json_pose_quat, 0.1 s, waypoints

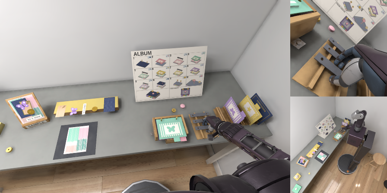R 348 -412 864, 5 -1 -100, 99 -12 5, 26, tips 12 20 105, 20 59 106, 5 59 105, -8 33 55, -18 33 50. Base. Camera 120 -22 1576, 57 -14 -81, -24 -97 0
{"arm": {"position": [0.348, -0.412, 0.864], "rotation": [0.017, 0.749, 0.662, 0.015], "gripper": 0.026, "thumb": [0.012, 0.020, 0.105], "index": [0.020, 0.059, 0.106], "middle": [0.005, 0.059, 0.105], "ring": [-0.008, 0.033, 0.055], "little": [-0.018, 0.033, 0.050]}, "base": [0.000, 0.000, 0.000]}

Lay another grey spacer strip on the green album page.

{"arm": {"rotation": [0.017, 0.749, 0.662, 0.017], "gripper": 0.015, "thumb": [0.012, 0.026, 0.105], "index": [0.020, 0.053, 0.106], "middle": [0.005, 0.055, 0.106], "ring": [-0.008, 0.033, 0.054]}}
